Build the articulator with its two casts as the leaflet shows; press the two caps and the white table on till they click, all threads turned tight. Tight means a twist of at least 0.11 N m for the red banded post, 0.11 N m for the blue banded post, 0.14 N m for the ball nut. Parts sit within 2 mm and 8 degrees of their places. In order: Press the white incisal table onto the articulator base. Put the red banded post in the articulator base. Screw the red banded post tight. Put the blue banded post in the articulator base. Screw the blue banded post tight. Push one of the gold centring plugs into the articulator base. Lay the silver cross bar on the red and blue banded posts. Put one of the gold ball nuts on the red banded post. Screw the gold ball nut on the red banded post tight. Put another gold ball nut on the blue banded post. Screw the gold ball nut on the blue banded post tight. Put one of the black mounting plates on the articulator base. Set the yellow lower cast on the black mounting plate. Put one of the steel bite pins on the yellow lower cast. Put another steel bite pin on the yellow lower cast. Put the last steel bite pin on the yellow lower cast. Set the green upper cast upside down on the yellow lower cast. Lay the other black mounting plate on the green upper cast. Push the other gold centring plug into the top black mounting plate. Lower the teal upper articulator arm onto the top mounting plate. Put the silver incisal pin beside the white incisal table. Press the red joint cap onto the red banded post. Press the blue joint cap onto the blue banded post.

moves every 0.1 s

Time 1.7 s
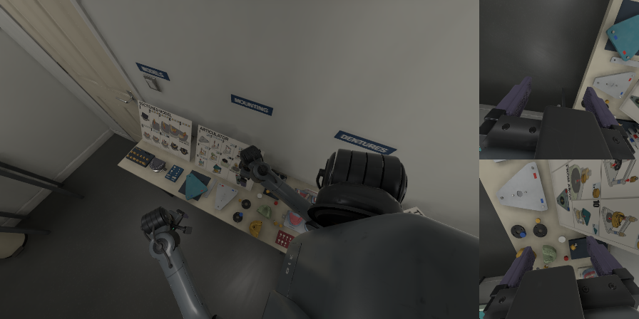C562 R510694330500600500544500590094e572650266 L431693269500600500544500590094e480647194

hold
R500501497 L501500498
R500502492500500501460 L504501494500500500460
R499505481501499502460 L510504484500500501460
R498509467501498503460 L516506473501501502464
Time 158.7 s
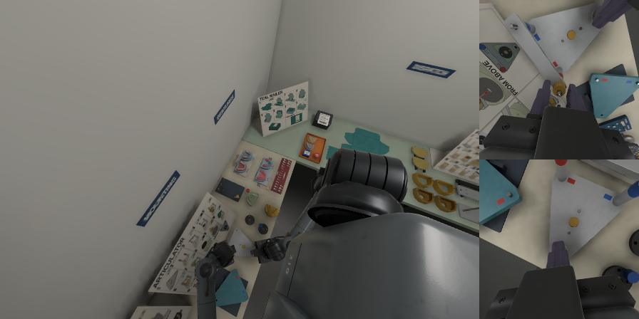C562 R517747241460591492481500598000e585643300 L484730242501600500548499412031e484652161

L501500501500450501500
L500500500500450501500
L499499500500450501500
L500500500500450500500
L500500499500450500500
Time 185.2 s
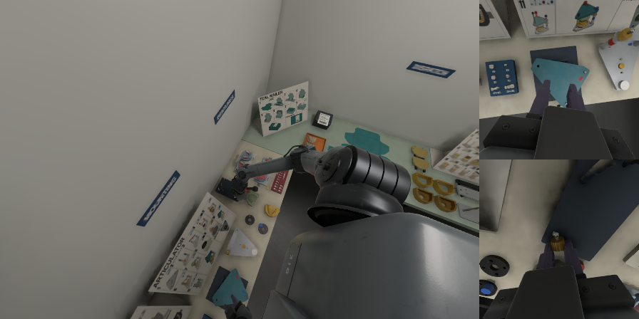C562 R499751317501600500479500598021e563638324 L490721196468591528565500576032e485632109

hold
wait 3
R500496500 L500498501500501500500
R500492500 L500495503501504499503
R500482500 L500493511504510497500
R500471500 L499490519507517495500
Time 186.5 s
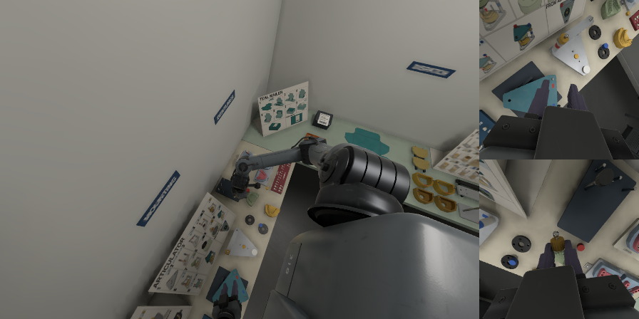C562 R499727310497600493473506596020e571631329 L491714214511583555594473521035e462622109

R498493447485488506500 L503491527512533488500
R497495443484487507500e503504494 L502490524511531489500
R498495442484487507500 L501491522510528490500
R499495444484487507500 L501494515507520493500
R499495443484487507500 L501496508504511496500
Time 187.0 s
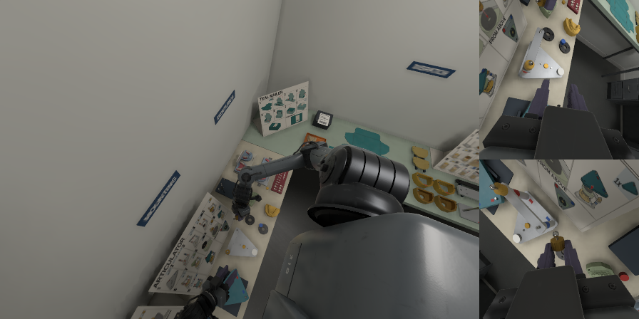C562 R498724279491592463449528581020e572634325 L491710226554566553584459466035e449625125

R499495441484487507500 L501498503501505498500
R500494442484487507500
R500494444484487507500 L500500501500501500500
R500494445484487507500
R500494448485488507500
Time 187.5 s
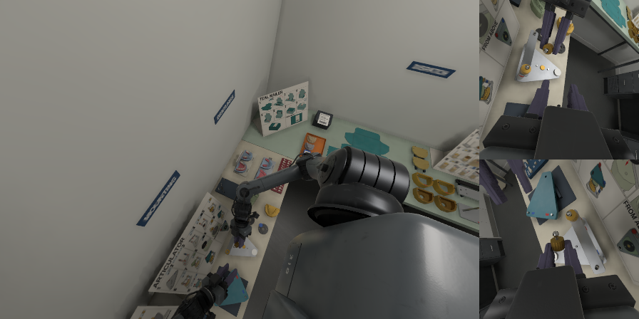C562 R498721247493575435427540555020e568641316 L492710227557564550582458461035e448625128

R500494453487489506500
R500496468491492504500
R500498484495496502500
R501499493 L500500501
hold
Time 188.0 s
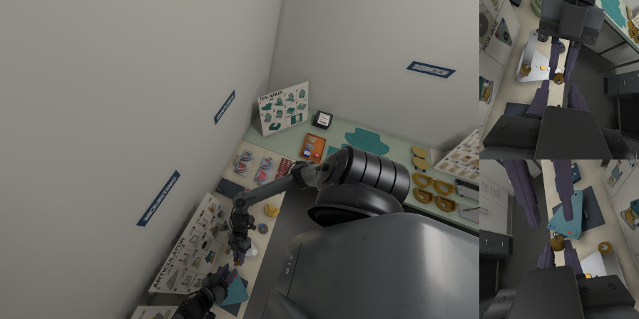C562 R499719232497564424418542539020e564645310 L492710227557564550582458461035e448625128

R500500499500499500500
hold
hold
L501502501
L503504502
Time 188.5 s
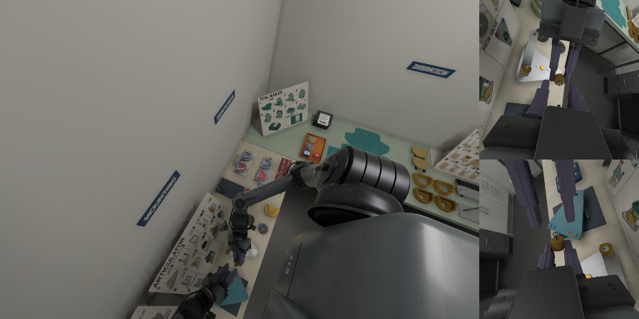C562 R499719231498564423418542538020e563645310 L492710227557565550582458461035e448625128

L507506505500500499500
L509509507
L508509507501501499500
L507507506
L504505504500500500500
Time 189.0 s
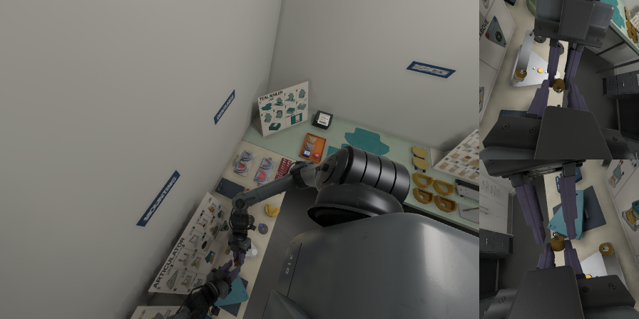C562 R499719231497564424418542538020e563645310 L496714230559563550581457460035e449629132

L503503502
hold
hold
L499500500500500500465
hold
hold
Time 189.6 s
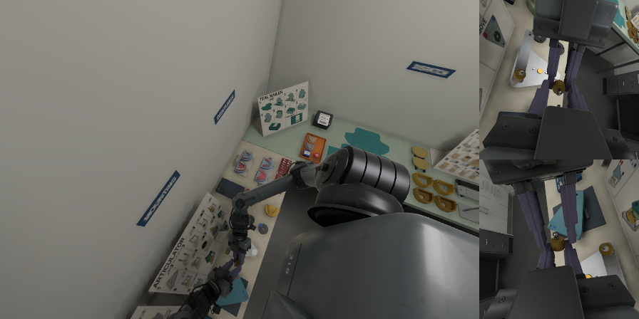C562 R499719231497564424418542538020e563645310 L496715231559563550581456460035e450630133

hold
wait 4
R500500500500500500511
hold
hold
hold
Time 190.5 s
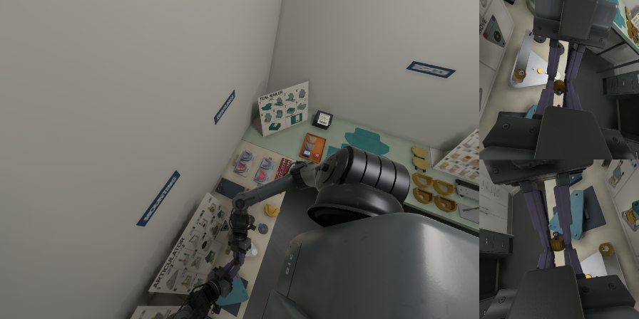C562 R499719231497564424418542538027e563645310 L496715231559563550581456460021e450630133

hold
hold
R500499501
R500498504
R502496509500501500500
R503494514501502500500
